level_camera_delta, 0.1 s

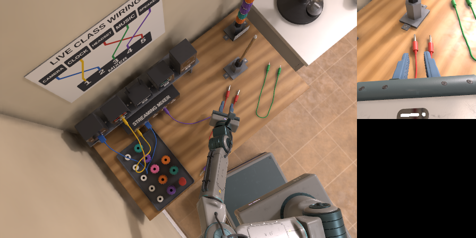R 209 1143 231, 23 58 78, 96 0 -28, 28. Camera 1206, 0 99 15, 100 0 0

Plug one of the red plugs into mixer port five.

R502505511499500500500
